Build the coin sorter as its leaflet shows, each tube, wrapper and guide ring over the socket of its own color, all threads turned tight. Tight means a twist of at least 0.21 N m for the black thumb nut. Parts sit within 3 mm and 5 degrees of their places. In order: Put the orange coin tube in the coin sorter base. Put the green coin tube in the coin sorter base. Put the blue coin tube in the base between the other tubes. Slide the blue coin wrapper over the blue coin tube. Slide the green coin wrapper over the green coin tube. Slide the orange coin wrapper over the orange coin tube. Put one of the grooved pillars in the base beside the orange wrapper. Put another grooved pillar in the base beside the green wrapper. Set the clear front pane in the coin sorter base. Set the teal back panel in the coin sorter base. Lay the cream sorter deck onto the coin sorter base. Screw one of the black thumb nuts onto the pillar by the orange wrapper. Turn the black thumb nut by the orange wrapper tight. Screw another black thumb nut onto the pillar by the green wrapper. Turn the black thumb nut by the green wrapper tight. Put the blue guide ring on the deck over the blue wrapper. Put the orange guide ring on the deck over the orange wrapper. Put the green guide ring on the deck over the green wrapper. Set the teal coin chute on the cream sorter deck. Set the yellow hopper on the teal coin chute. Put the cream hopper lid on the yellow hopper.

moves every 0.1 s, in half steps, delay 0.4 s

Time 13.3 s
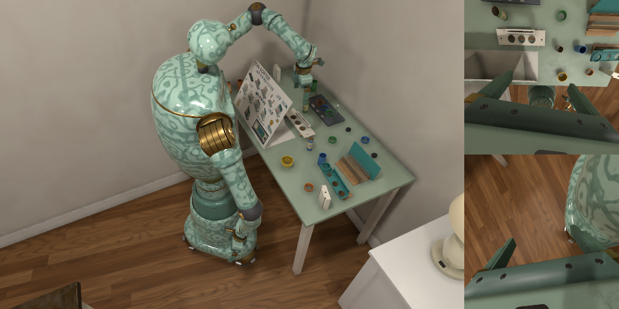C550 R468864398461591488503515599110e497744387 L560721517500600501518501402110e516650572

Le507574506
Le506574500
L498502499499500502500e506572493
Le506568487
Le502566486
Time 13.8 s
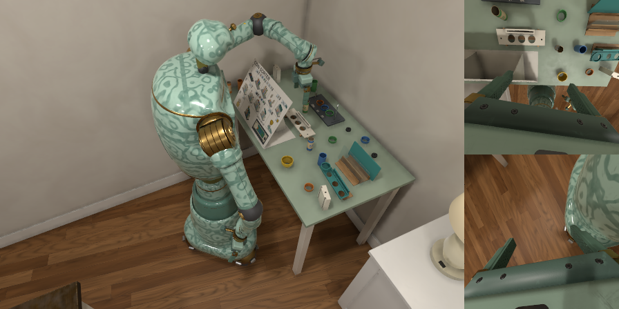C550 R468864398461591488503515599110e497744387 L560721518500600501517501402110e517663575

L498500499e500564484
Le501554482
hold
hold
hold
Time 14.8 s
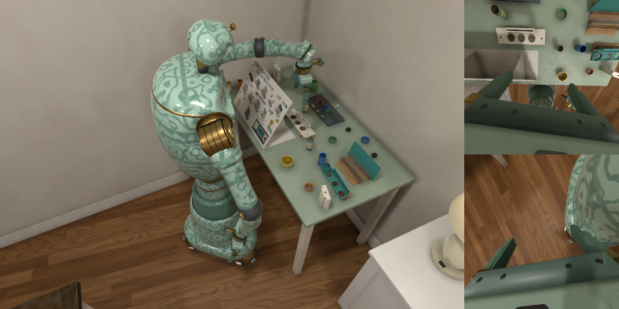C550 R468864398461591488503515599110e497744387 L559721518500600501517501401110e518690571

L445496595502476499500
L443498594504474499500e414492564
L442500592504474499500e413496553
L442502592504474501500
L439502593504474499460
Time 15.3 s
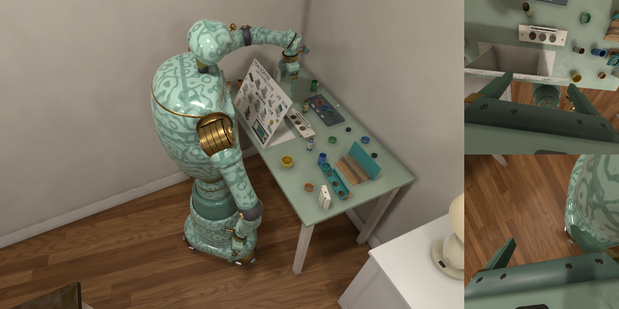C550 R468864398461591488503515599110e497744387 L547720541500600502528501404110e503684590

L438504591502474499460
L436508588502476499460
L436508588504476499482
L436510588504474499500
L436512588503474497500
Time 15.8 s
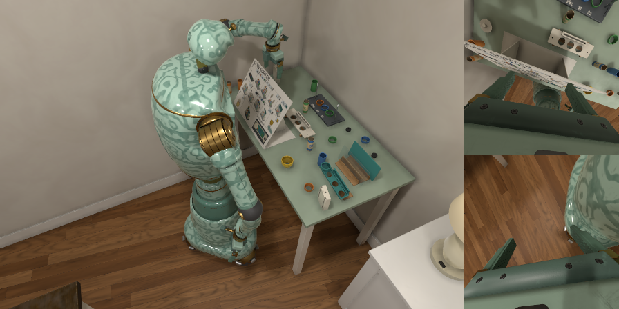C550 R468864398461591488503515599110e497744388 L531720566501600505551504414086e477681605

L435514588503476497500
L435516586505476497500
L438520585505474497500
L439526585503474497500
L441530586503476497500e444480478
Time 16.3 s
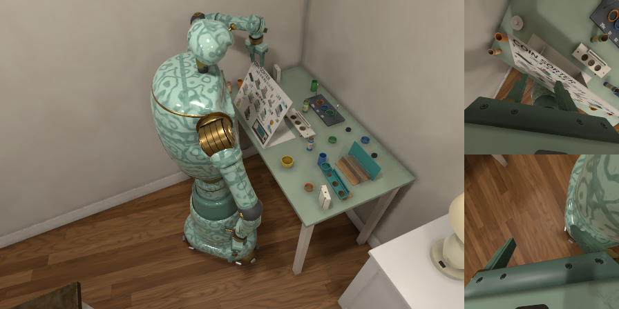C550 R468864398461591488503515599110e497744388 L513723591502600508570504429053e447673610

L446540585503476497500e459490483
L453550582503476497500e472498488
L463566575503476497500e490508497
L476580564503474497500
L486592550505474495500
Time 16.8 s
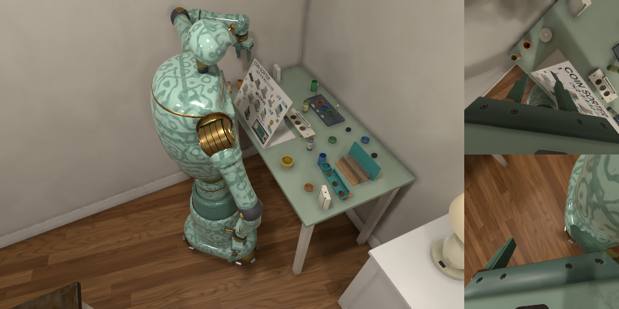C550 R468864398461591488504515599110e497744387 L496731614503599511585503447053e425663604

L494600536505476495500
L502602521503486497500
L505602512501494498500
L503590505
L502570501
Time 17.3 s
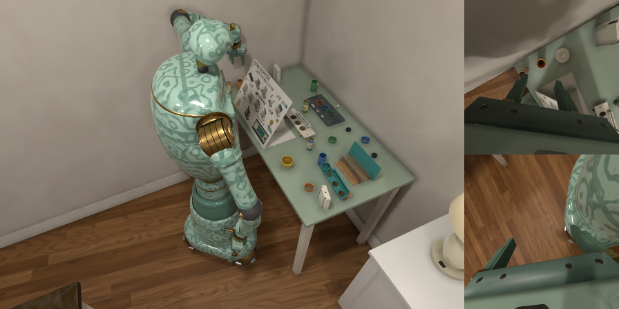C550 R468864398461591488503515599110e497744388 L488752632503599514595501470053e424665604

L503538497
L501512496
L501500498
hold
L500502500
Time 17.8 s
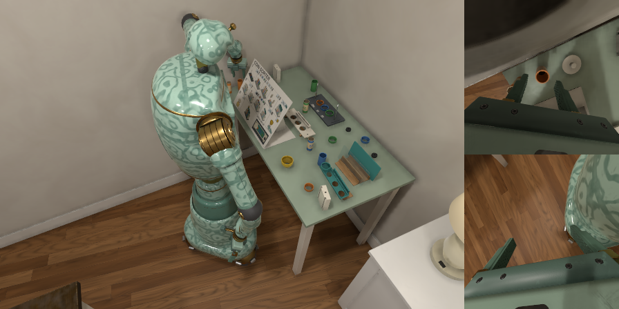C550 R468864398461591488503515599110e497744388 L488775635503599515597501474053e436672608

L502514499
L502530499499500502500
L502538501
L501538504
L501536504
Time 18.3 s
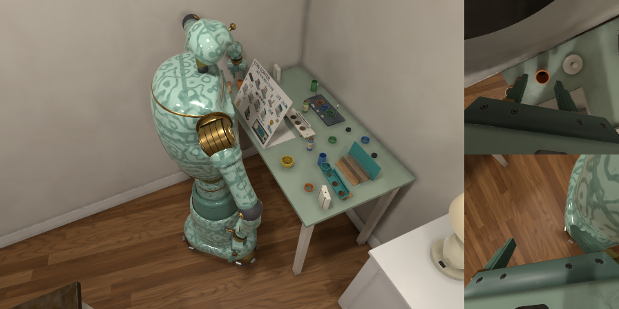C550 R468864398461591488503515599110e497744388 L489776635504599515597500474053e437673608

L501532502
L501518502
hold
hold
L498498499500500500489
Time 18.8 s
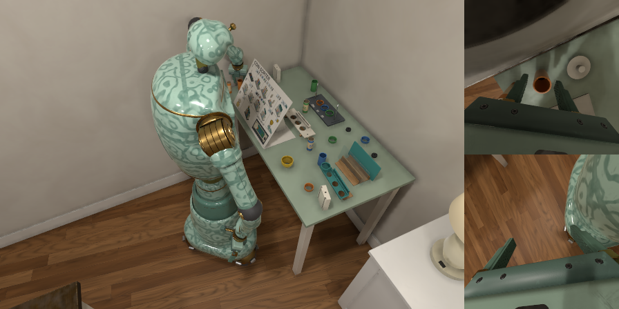C550 R468864398461591488503515599110e497744388 L489787635503599515597501475053e443678609

hold
hold
hold
L500500500500500500480
hold
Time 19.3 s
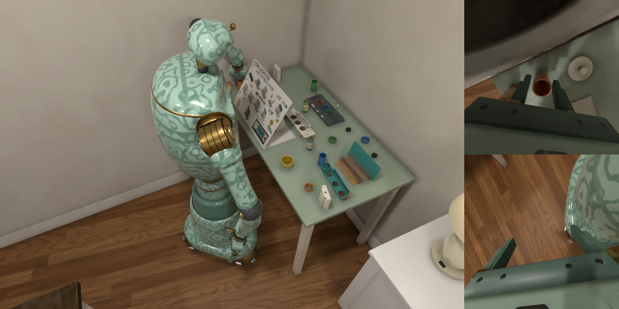C550 R468864398461591488503515599110e497744388 L489788636503599515597501474042e444679609

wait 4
L501494498
L500484500
L499464502501498498500
L504442501500494500500
L512420503500490500500
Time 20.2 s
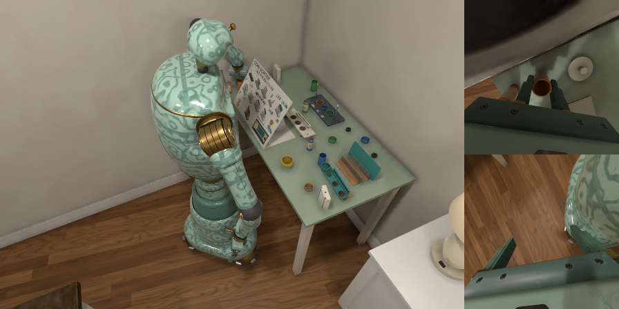C550 R468864398461591488503515599110e497744388 L489788636502599515597501474032e444679609

L519408507500490500500
L532406511498490499500
L544410512498488499500
L560420508500488500500
L572430503500490500500
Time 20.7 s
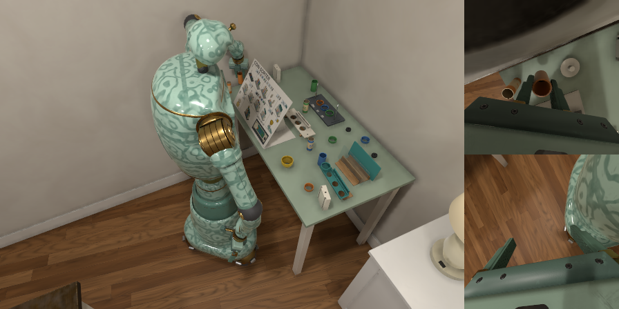C550 R468864398461591488503515599110e497744388 L491773636502599515598501479032e438674609

L581440493500490500500
L585450484500490500500
L588460472500490500500
L588468460500490500500
L586474451500488500500e571514499
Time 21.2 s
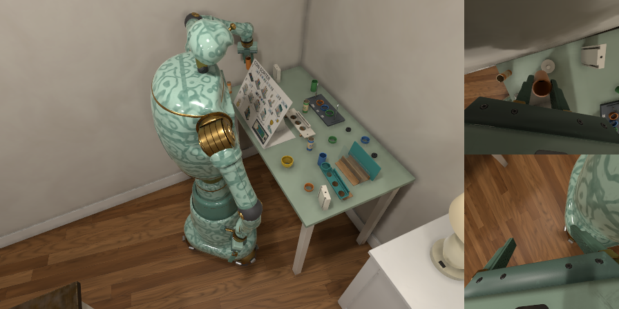C550 R468864398461591488503515599110e497744388 L506751638501599515599500489032e439672609

L581478445500488500500e576510494
L578480441500490500500e571506490
L572486435500492500500
L559486442501492498500
L544490454501494498500
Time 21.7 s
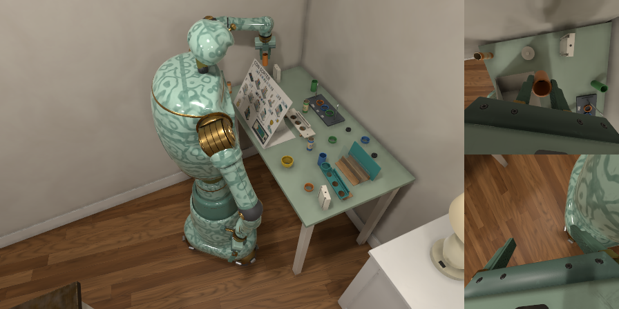C550 R468864398461591488504515599110e497744387 L530741628499599515600501500032e458678610

L523494475
L506498493
L500500500
hold
B500501499
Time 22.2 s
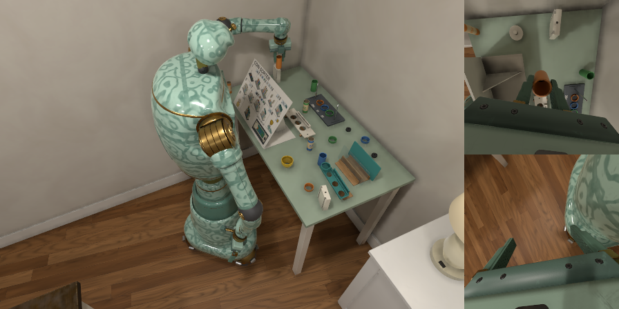C550 R468864398461591488503515599110e497744387 L546738614499599515600500507032e474680607

B501505490
B502513473
B503521456
L499502504500500502500 B504526445
B504528442
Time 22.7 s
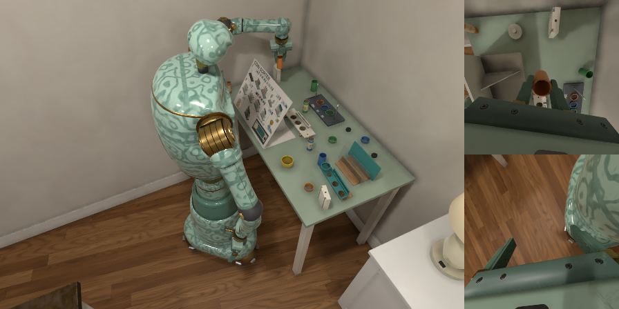C550 R467864398461591488504515599110e497744387 L547738614499599515600500506032e476680606

B504526447
B503520459
B502512476
B500506488
B499507483
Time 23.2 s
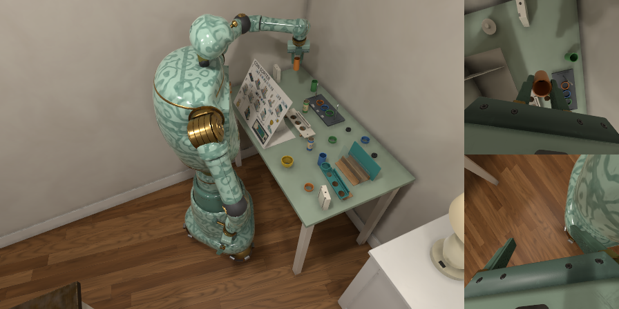C550 R454864409459591495522515596110e483744392 L572738607501599515599501488032e498680612

L498498498 B498515467
B498524452
B498528444
B497528443
B497524450
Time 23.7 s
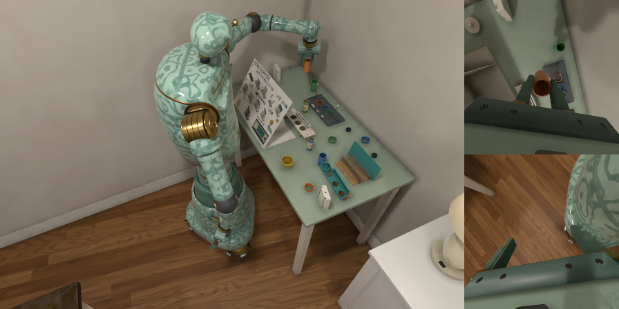C550 R448864416459591499531515594110e474744397 L584738600503599515598501478032e512680613

B498517464
B500508483
hold
hold
hold
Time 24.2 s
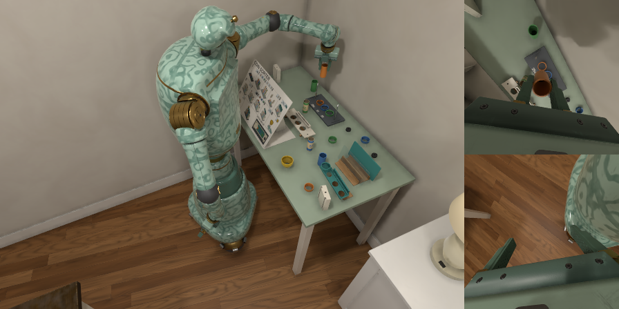C550 R434864432459591507549515586110e457744408 L604738587505599514592501460032e536680613

hold
hold
hold
hold
L498530500
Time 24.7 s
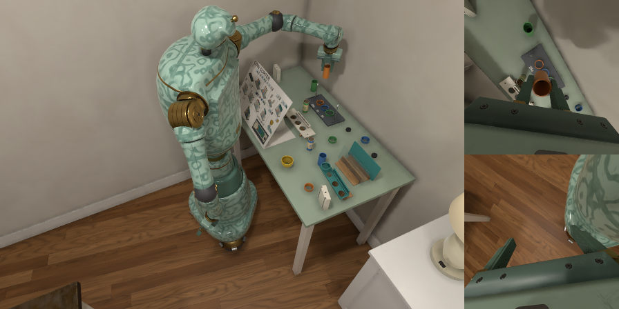C550 R434864433460591508550515585110e454744410 L605738585506599514591501458032e540680612

L496566501
L495590503
L491600506500498498500
L490590511500496498500
L491568514
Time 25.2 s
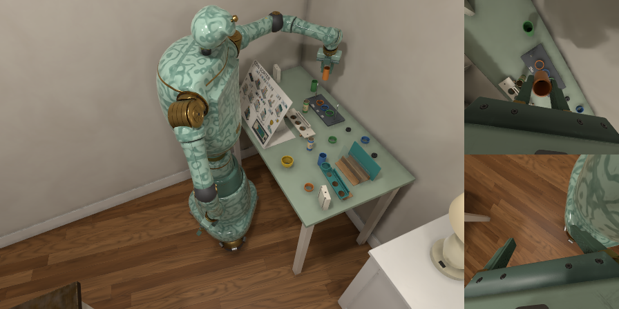C550 R433864433460591508550515585110e454744410 L605743585505599514591501458032e540681612

L494536510
L497510503
hold
hold
hold
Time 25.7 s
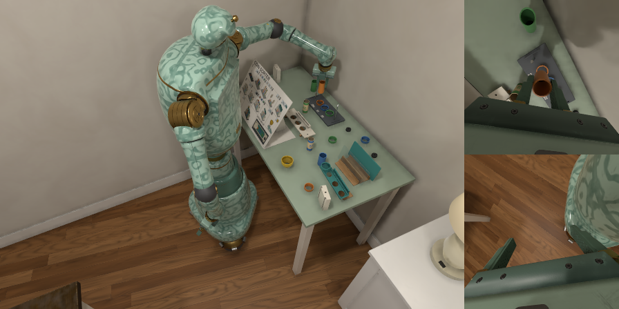C550 R434864433460591508550515585110e454744410 L603765588505599514592501460032e539689611

hold
L503520495
L508540492
L508548492
L505548495
L501544498
L500538500
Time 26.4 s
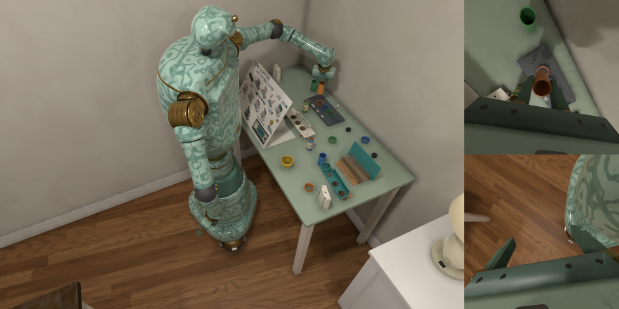C550 R434864433460591508550515585110e454744410 L603767587506599514592500460032e539690610

L498526500
L500516500
L500510500
L500510498
L498510499
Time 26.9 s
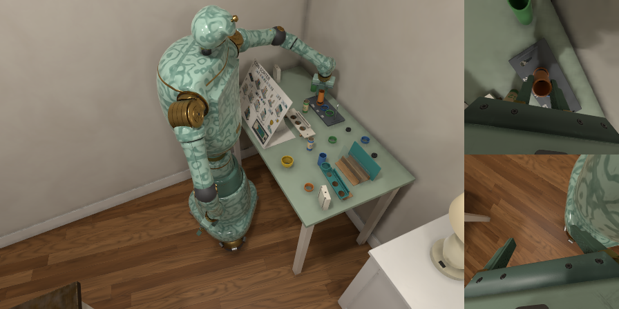C550 R434864433460591508550515585110e454744410 L605780586505599514592501460032e542696605

L498510500
L500506500
hold
hold
L500502500500500500510
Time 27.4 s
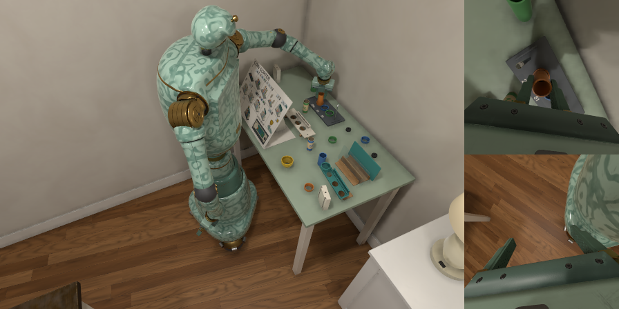C550 R434864433460591508550515585110e454744410 L605784586506599514592500460032e542698604

hold
hold
hold
hold
hold
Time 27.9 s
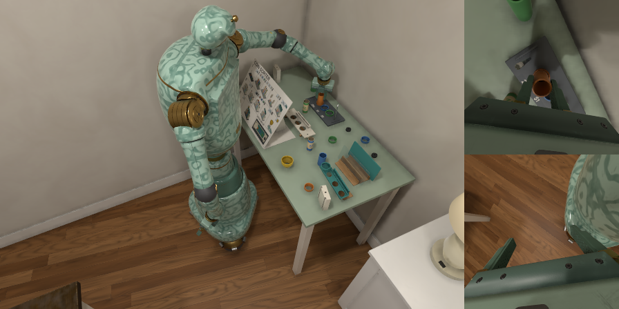C550 R434864433460591508550515585110e454744410 L605785586505599514592501460040e542699603

L497466497
L496432493
L496410499
L497404513500502500500
L502418543497508503500
L502444571495516505516
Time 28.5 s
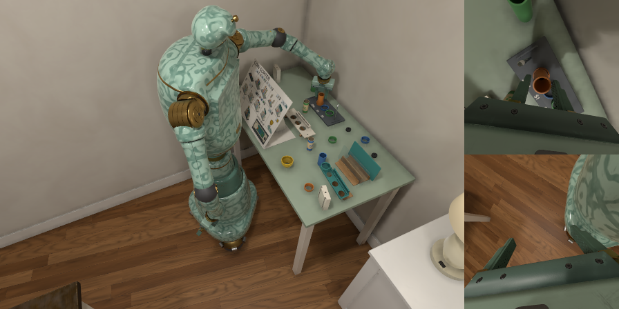C550 R434864433460591508550515585110e454744410 L605780586506599514592500460042e542697604

L499488591494522508500
L496528596492528508500
L491552593489530507500e491510506
L488560587491528506500
L488556573493524504500
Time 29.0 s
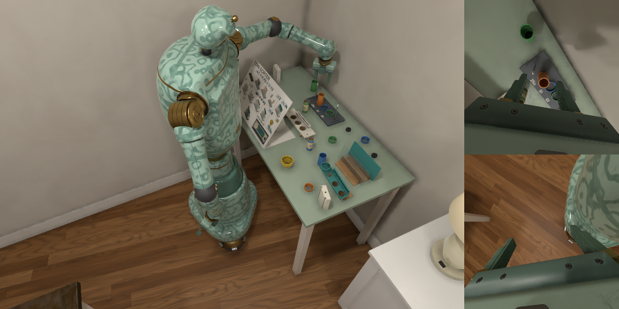C550 R434864433460591508550515585110e454744410 L604760596505599511588501452058e537688613

L490546552495520503500
L494526528
L497508507500504500500
hold
hold
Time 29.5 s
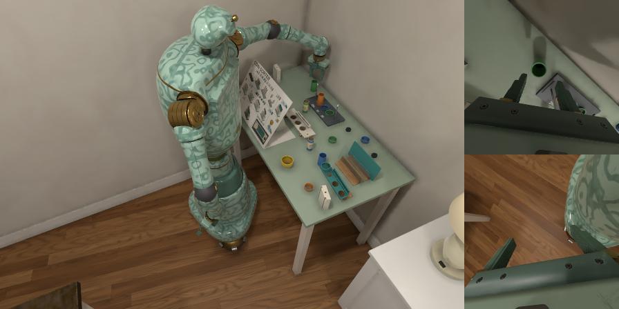C550 R434864433460591508550515585110e454744410 L602774619500600501573501432058e535692614

L504514499
L506528499
L503536497
L500536500
L498536500
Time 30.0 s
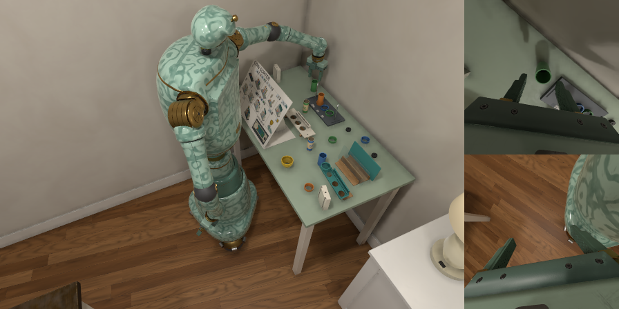C550 R434864433460591508550515585110e454744410 L601777621500600500571500430058e535694613

L500530500
L500516500
hold
L500500500
L500500500500500500489
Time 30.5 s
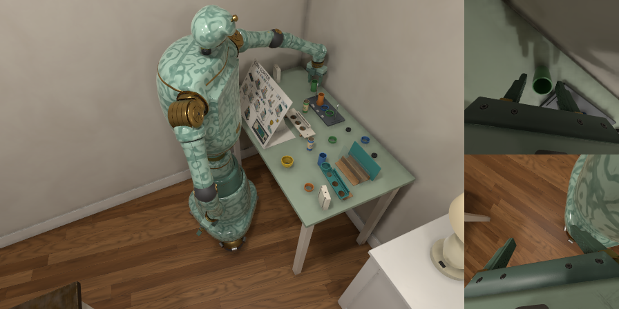C550 R434864433460591508550515585110e454744410 L602787621500600500571500430058e539700607

hold
hold
hold
L500498500502500500480
hold
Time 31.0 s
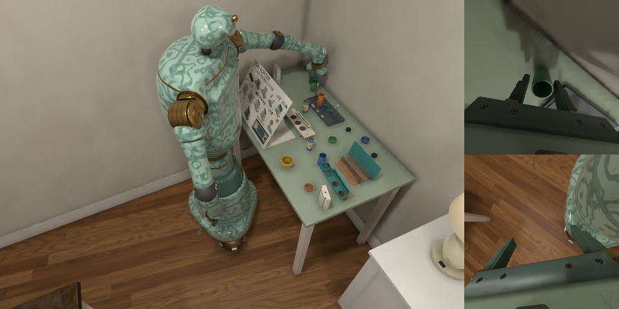C550 R434864433460591508550515585110e454744410 L602788621500600500571500430047e539701605

L500500500500500500500
hold
hold
hold
L498494500
L498484500
